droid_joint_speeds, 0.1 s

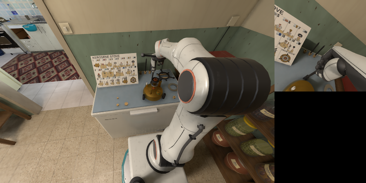R joints 9 2 109 -16 35 1, 646 -86 219, 2 -2 -100, 97 -24 3, 0, tips 21 58 176, 33 75 177, 9 82 178, -14 61 79, -31 59 72. Torso joints 495. Base. Head -8 50. Camera 17 145 708, 64 -9 -77, -14 -99 0

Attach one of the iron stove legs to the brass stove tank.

[0.00, 0.00, -0.03, 0.00, 0.03, -0.02, 1.00, 0.005, -0.017, 0.006, 0.001, 0.013, 0.001, 0.000, 0.016, 0.006, 0.000, 0.000, 0.000, 0.000, 0.000, 0.000, 0.000, 0.000, 0.000, 0.00, 0.00, 0.00]
